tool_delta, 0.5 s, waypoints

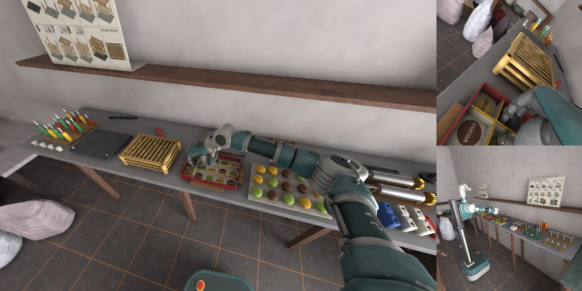R -96 523 392, -8 100 3, -96 -9 25, 12, tips 15 33 125, 24 60 125, 7 60 125, -10 41 62, -22 40 56. Base. Head 9 46. Camera 543, 0 72 70, 100 0 0

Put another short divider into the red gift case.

R483467461501499516501t500500500i500500499m500500500r500500503l500500503 B500500500
